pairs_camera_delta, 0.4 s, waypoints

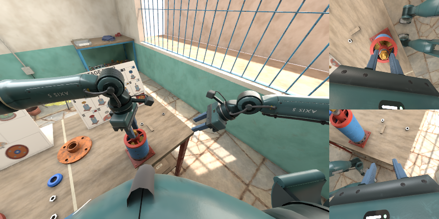R 138 65 485, -60 42 68, 31 -66 69, 46. L -120 84 425, 8 73 67, -8 68 -73, 31. Base. Camera 529, 0 -73 -68

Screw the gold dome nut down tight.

R: position x=+0 y=+0 z=+0 | L: position x=-1 y=+0 z=+0 rotation rx=+0.5 ry=-3.2 rz=+3.4
